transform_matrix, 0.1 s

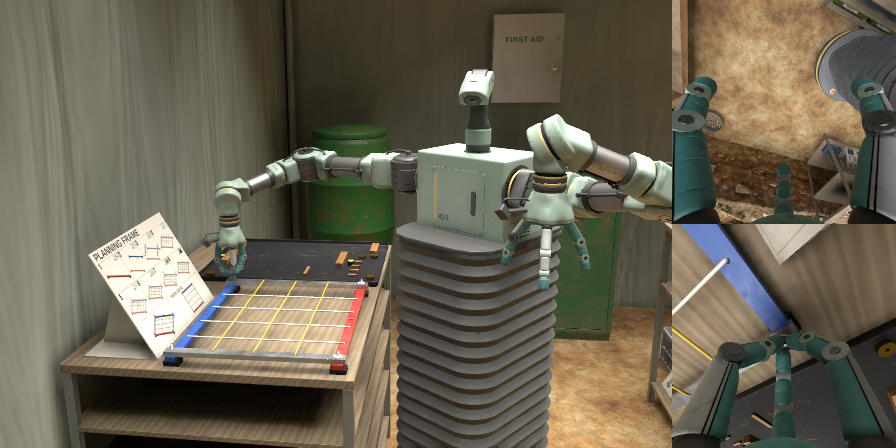R 362 -652 63, 0 0 -100, -44 -90 0, 7, tips 0 -9 146, 11 6 146, -12 6 146. L 383 416 328, 0 0 -100, 0 -100 0, 142, tips 0 82 147, 71 -41 147, -71 -41 147. Base. Camera 1488 1054 743, -65 -71 -26, -73 68 -2
right matrix: 0.900 -0.437 0.002 0.362 -0.437 -0.900 0.002 -0.652 0.001 -0.002 -1.000 0.063; gripper: 0.007; thumb: 0.000 -0.009 0.146; index: 0.011 0.006 0.146; middle: -0.012 0.006 0.146
left matrix: 1.000 0.001 -0.002 0.383 0.001 -1.000 0.000 0.416 -0.002 0.000 -1.000 0.328; gripper: 0.142; thumb: 0.000 0.082 0.147; index: 0.071 -0.041 0.147; middle: -0.071 -0.041 0.147
base: 0.000 0.000 0.000

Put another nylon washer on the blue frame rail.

right matrix: 0.899 -0.437 0.003 0.361 -0.437 -0.899 0.001 -0.652 0.002 -0.002 -1.000 0.054; gripper: 0.000; thumb: 0.000 -0.002 0.142; index: 0.000 0.001 0.140; middle: -0.001 0.001 0.141
left matrix: 1.000 0.001 -0.002 0.383 0.001 -1.000 -0.001 0.416 -0.002 0.001 -1.000 0.328
